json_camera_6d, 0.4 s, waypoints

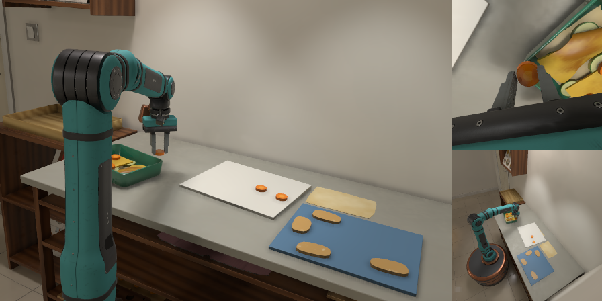R -232 -2 1464, -6 94 34, -93 7 -37, 33. Camera 600, 7 -94 -33
{"arm": {"position": [-0.232, -0.002, 1.464], "rotation": [0.368, 0.334, -0.868, -0.928, 0.072, -0.366], "gripper": 0.033}}

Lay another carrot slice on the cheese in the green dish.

{"arm": {"position": [-0.352, 0.006, 1.420], "rotation": [0.367, 0.336, -0.867, -0.928, 0.065, -0.367], "gripper": 0.031}}
